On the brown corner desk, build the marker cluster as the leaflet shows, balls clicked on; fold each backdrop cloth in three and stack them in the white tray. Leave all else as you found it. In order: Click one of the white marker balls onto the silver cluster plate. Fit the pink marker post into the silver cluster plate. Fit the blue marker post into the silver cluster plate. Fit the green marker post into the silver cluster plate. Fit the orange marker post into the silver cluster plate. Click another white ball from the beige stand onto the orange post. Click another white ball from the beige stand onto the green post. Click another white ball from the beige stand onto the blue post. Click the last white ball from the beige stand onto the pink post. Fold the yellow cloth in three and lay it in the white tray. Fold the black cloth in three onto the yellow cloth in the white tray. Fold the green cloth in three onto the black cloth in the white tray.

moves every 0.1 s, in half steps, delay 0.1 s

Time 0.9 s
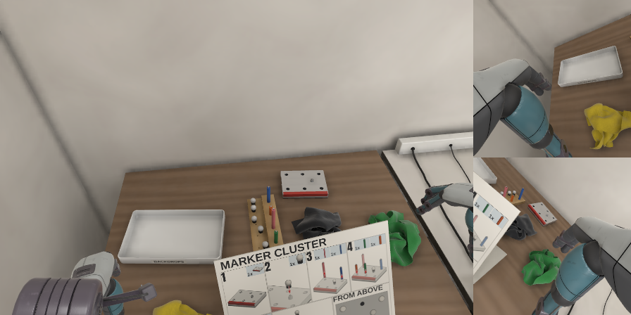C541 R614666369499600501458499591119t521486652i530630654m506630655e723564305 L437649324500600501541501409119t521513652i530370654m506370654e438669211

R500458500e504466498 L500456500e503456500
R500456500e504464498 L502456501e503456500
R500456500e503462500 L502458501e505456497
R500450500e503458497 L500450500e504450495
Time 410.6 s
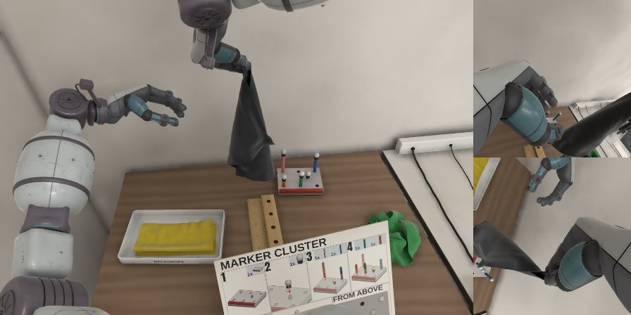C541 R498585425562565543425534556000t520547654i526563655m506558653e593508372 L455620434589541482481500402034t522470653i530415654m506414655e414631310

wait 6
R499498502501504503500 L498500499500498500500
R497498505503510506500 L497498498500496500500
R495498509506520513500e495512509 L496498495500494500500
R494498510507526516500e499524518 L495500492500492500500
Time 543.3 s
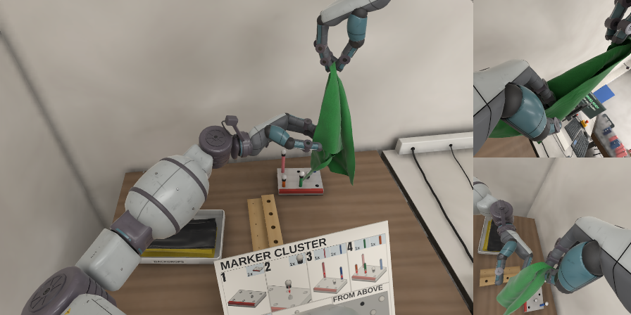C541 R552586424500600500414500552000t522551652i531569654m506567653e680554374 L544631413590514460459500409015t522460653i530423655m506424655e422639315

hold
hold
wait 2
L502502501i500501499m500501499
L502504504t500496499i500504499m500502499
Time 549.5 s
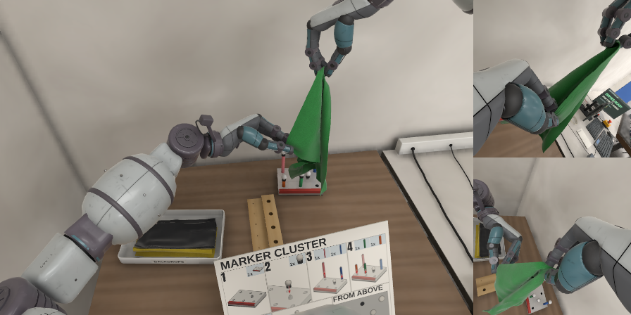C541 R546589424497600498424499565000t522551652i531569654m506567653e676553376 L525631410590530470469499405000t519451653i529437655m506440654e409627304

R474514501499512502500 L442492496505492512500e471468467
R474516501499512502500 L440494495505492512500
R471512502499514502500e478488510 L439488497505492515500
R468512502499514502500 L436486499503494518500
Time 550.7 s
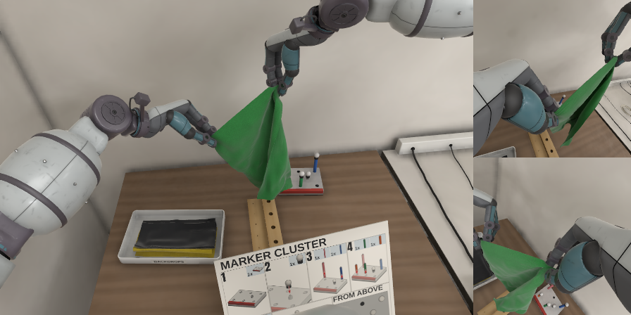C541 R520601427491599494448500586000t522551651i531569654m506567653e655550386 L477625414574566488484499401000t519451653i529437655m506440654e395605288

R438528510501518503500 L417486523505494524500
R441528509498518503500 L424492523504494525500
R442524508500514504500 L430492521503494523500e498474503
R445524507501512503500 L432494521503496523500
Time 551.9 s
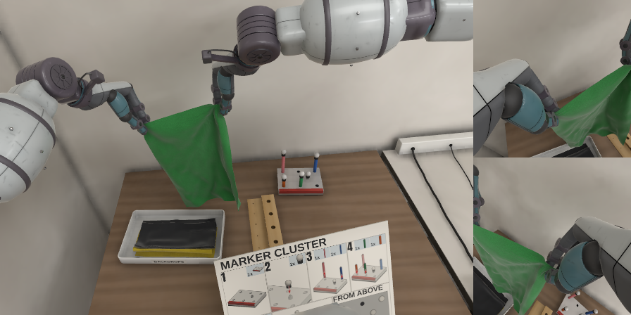C541 R485616432484599495472500596000t522551651i531569654m506567653e618554396 L434622428542591496492499400000t519451653i529437655m506440654e395594292

R457518507501508503500e454512503 L454502519500498516500
R458516508501508503500e455510501 L456498520501498514500
R460516504501508503500e458510501 L459500518501498514500
R461518503501506503500e460512502 L462504517501498514500
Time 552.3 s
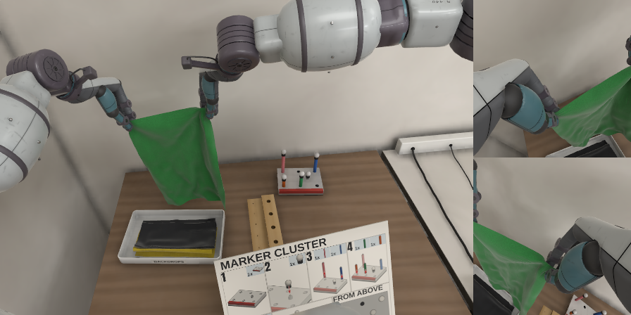C541 R476619433482598496477500597000t522551651i531569654m506567653e608556396 L424622432532595498494499400000t519451653i529437655m506440654e396592295

R465512505501506503500e463508499 L465502516502498513500
R466510506501506503500 L468502516503498511500
R471508506501506503500 L470500512503498511500
R474512501 L475504511501498510500
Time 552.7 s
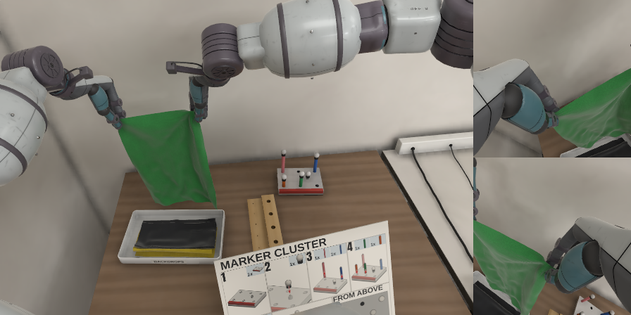C541 R469622434480598496481500598000t522551651i531569654m506567653e600558396 L417623435525597499495500400000t519451653i529437655m506440654e397591298

R485508503500502500500 L484502507
hold
hold
hold
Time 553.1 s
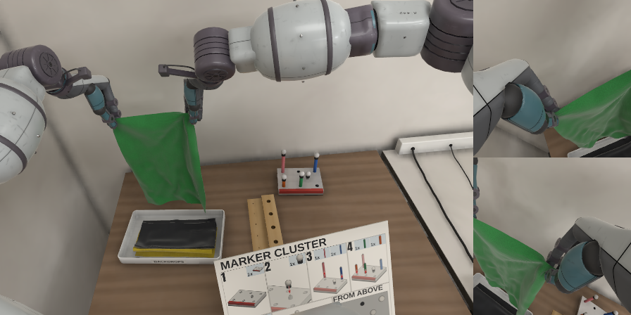C541 R465623435480598496483500599000t522551651i531569654m506567653e596559396 L414623437521598499496500400000t519451653i529437655m506440654e398591299

hold
hold
hold
hold
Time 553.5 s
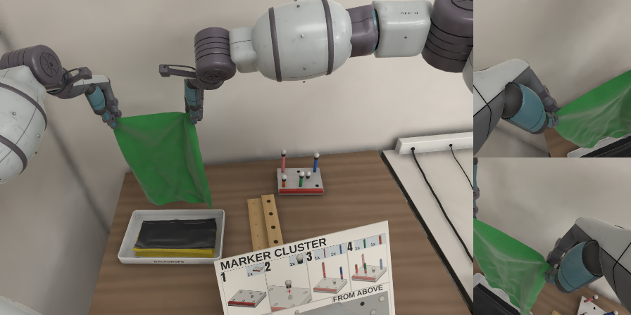C541 R466623435480598496483500599000t522551651i531569654m506567653e596559396 L414623437521598500496500400000t519451653i529437655m506440654e398591299

hold
hold
hold
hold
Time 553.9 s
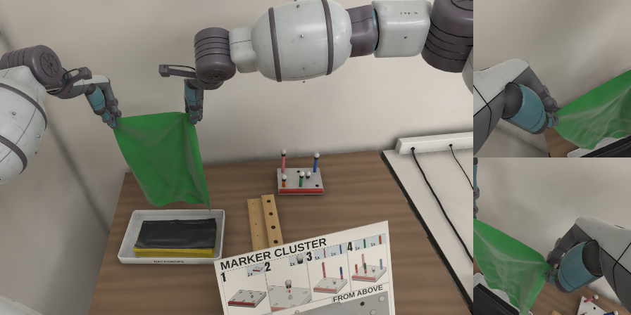C541 R466623435480598496483500599000t522551651i531569654m506567653e596559396 L414623437521598500496500400000t519451653i529437655m506440654e398591299

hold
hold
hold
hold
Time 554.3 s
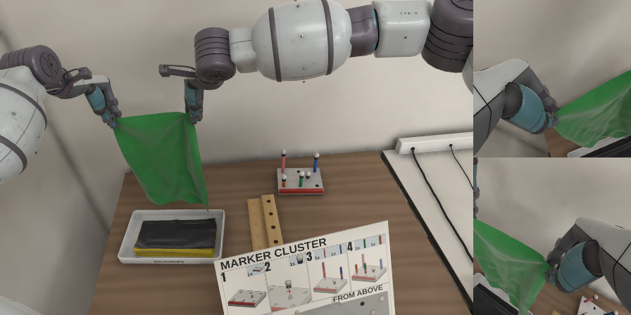C541 R466623435480598496483500599000t522551651i531569654m506567653e596559396 L414623437521598500496500400000t519451653i529437655m506440654e398591299

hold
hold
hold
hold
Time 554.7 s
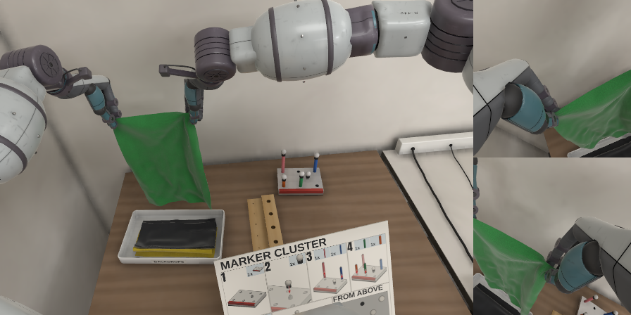C541 R466623435480598496483500599000t522551651i531569654m506567653e596559396 L414623437521598500496500400000t519451653i529437655m506440654e398591299

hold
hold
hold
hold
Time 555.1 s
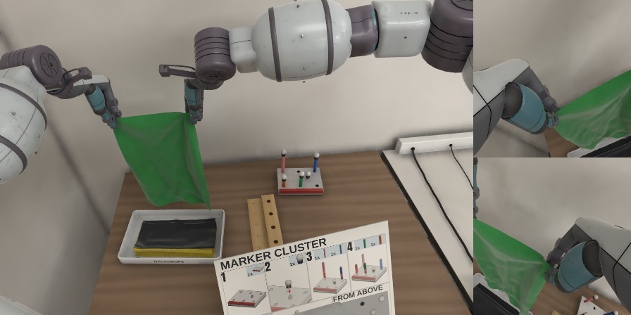C541 R466623435480598496483500599000t522551651i531569654m506567653e596559396 L414623437521598500496500400000t519451653i529437655m506440654e398591299

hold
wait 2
R499502502500498500500 L499500502
R500506504500496500500 L499502506
R501510510500492500500 L499502509
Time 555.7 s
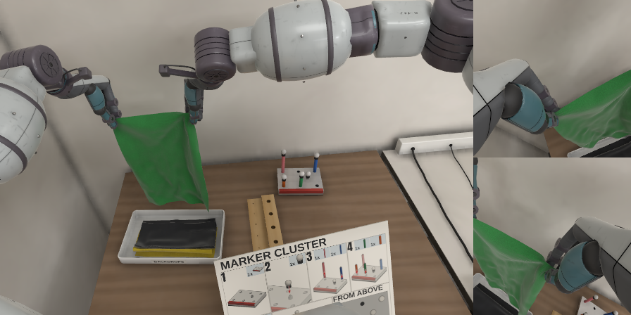C541 R466623435480598496482500598000t522551651i531569654m506567653e596559396 L414623437521598500496500400000t519451653i529437655m506440654e398591299

R502512513499488502500 L500504512
R501512514499486502500 L500504512
R502512513500486500500 L500504512
R502512513500486500500 L499502513
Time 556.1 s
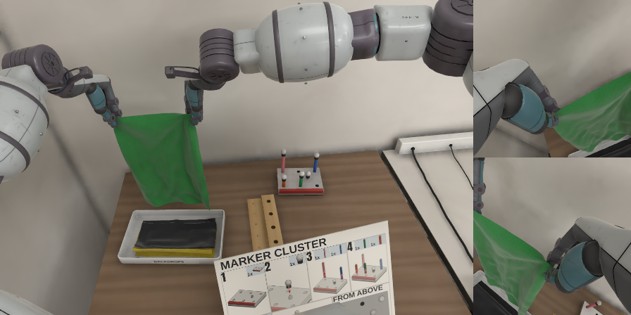C541 R466626437480598495475500597000t522551651i531569654m506567653e598562397 L414624439521598499496500400000t519451653i529437655m506440654e399592301

R500514512500486500500 L497502512
R502514513499486502500e510508503 L498504511
R502512513499488502500e508506502 L500504512
R503508511500490500500 L501504510
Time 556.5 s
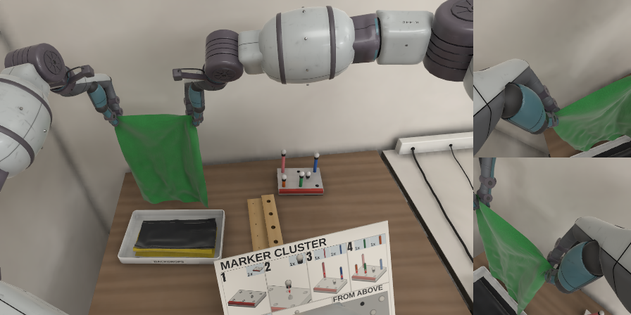C541 R466629439481598492465500594000t522551651i531569654m506567653e599565397 L413625441521598499496500400000t519451653i529437655m506440654e400592303

R501506505500492500500 L500500507
R501504503
hold
hold
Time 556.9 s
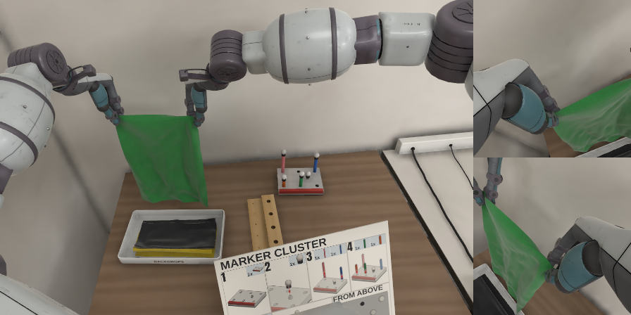C541 R466630441481598491460501592000t522551651i531569654m506567653e600566398 L413625443521598499496500400000t519451653i529437655m506440654e400592305

hold
hold
hold
L499500502
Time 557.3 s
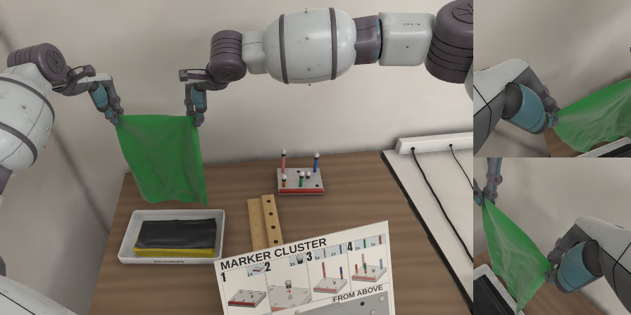C541 R466630441481598491460500592000t522551651i531569654m506567653e600566398 L413625443521598500496500400000t519451653i529437655m506440654e400592305

hold
L500500500
hold
hold
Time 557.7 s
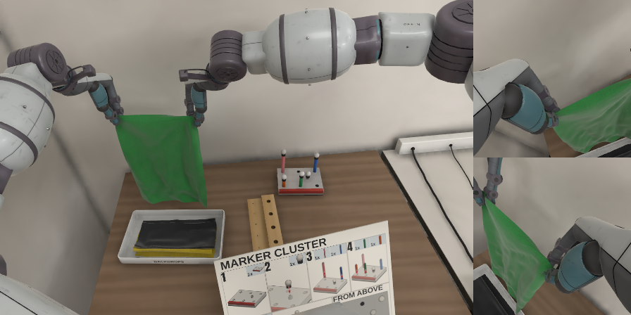C541 R466630441481598491460500592000t522551651i531569654m506567653e600566398 L413625443521598500496500400000t519451653i529437655m506440654e400592305

hold
hold
hold
R499504506 L500504507
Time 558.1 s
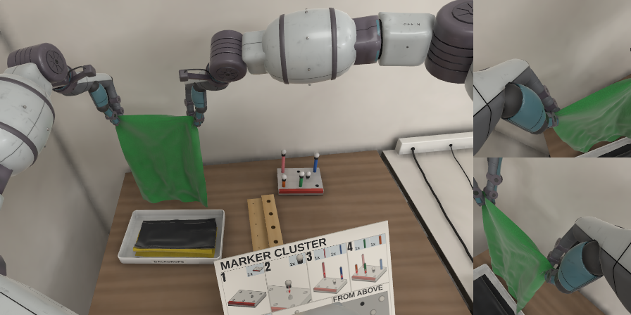C541 R466630441481598491460500592000t522551651i531569654m506567653e600566398 L413625443521598500496500400000t519451653i529437655m506440654e400592305

R499510513498500499500 L499508513
R500516523497500498500 L501514522e509498519
R502518529496500500500 L502518529
R502520532494500499500 L502518532
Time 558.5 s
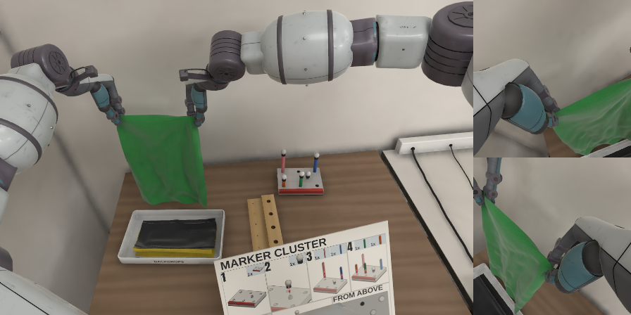C541 R466632443482598490460502592000t522551651i531569654m506567653e599567398 L413627445521598499496500400000t519451653i529437655m506440654e402592307

R504524528 L501522526
R501526519498500499500 L501524519
R499530509 L499530509
R499532502500500500500 L499534502
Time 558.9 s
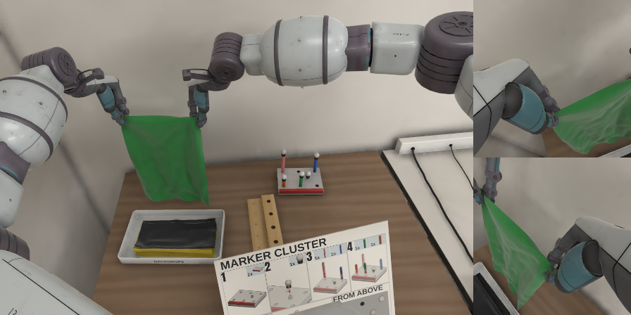C541 R467636449483598487460505591000t522551651i531569654m506567653e597572398 L414631451521598499496500400000t519451653i529437655m506440654e404594313

R501534498e497512501 L501534498
R500530493 L501528494
R499526486 L500524484
R498520476 L498518476
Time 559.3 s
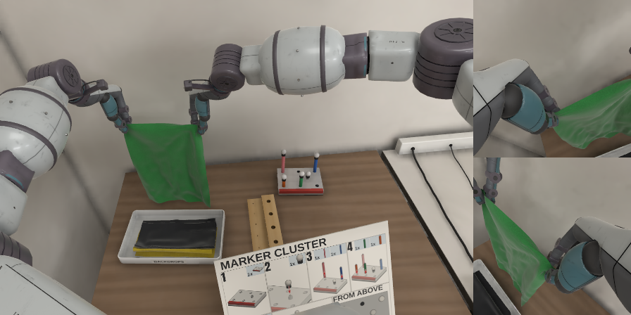C541 R466643449483598487460505591000t522551651i531569654m506567653e597574398 L414638451521598499496500400000t519451653i529437655m506440654e404597312

R499514469 L498514468
R498508464 L498510464
R500510465 L498512464
R499512467e502496501 L498512464e484496465
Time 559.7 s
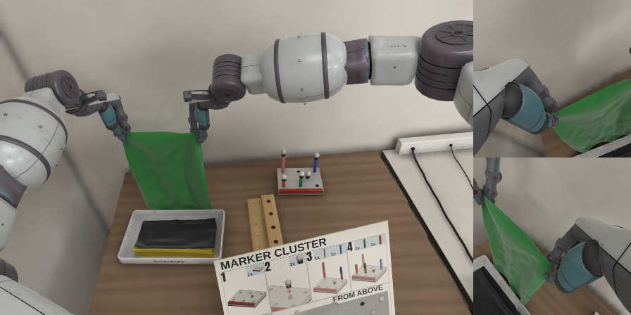C541 R466647442483598487460505592000t522551651i531569654m506567653e598576398 L413641444521598500496501400000t519451653i529437655m506440654e401598306

R500512468e502494501 L499512467
R499510467 L499510467
R499512467498500499500 L500512465
R499512467 L498510464
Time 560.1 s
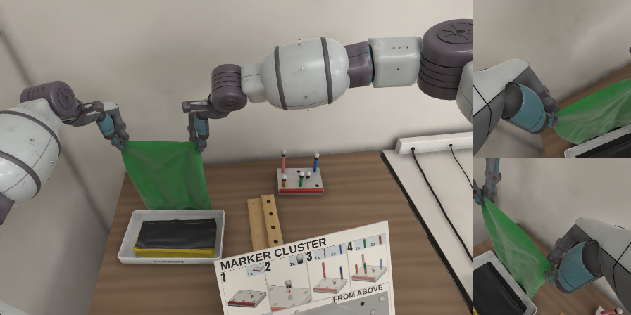C541 R466649435483598487460505592000t522551651i531569654m506567653e599575398 L413644437521598500496501400000t519451653i529437655m506440654e398598298

R499510467 L497510466
R499514467 L499516467
R498518468 L498518468
R498520471e497502501 L499520469
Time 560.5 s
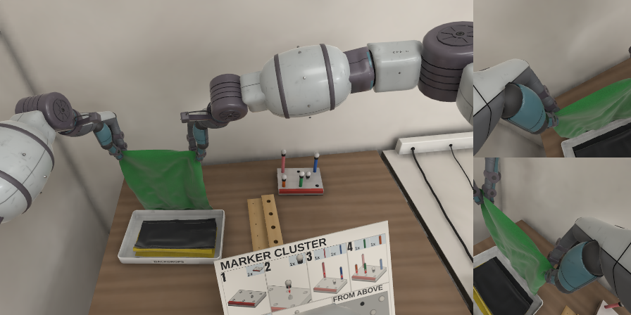C541 R466652428483598487460505592000t522551651i531569654m506567653e599576398 L413647430521598500496501400000t519451653i529437655m506440654e396598291

R498520471e497500501 L498520471
R498520471 L498522471
R498520471 L498520471
R499516478 L498516476
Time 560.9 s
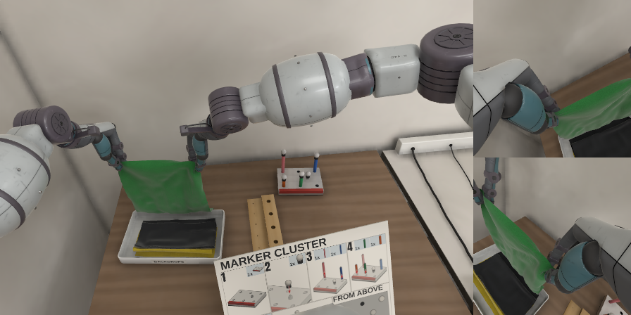C541 R465655423483598487460506592000t522551651i531569654m506567653e599577399 L412650424521598500496501400000t519451653i529437655m506440654e394599284

R498512483 L501512482
R499508490 L501508491
hold
hold
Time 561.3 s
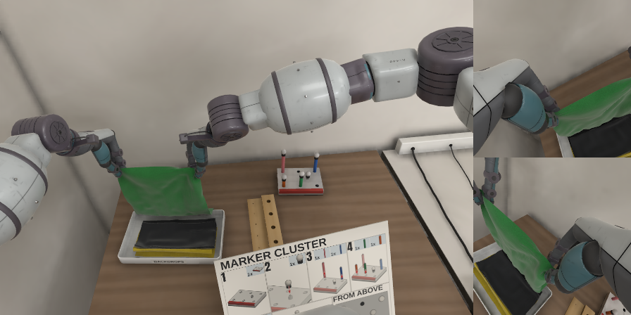C541 R465658419483598487460506592000t522551651i531569654m506567653e599579399 L412653420521598500496501400000t519451653i529437655m506440654e393600281

hold
hold
hold
hold
